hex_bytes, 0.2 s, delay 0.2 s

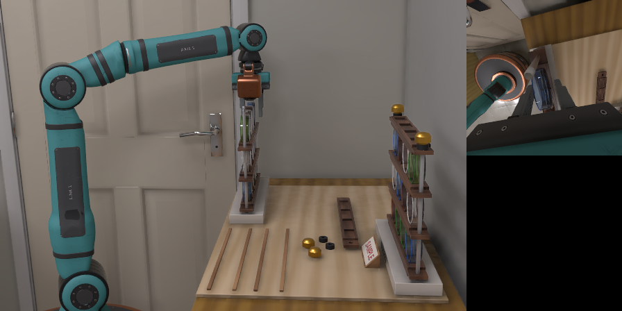R 46 305 1817, 0 100 0, 100 0 -10, 41. Camera 560, -1 23 97, 100 3 0

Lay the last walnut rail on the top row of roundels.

7CC8076778077E2794A14
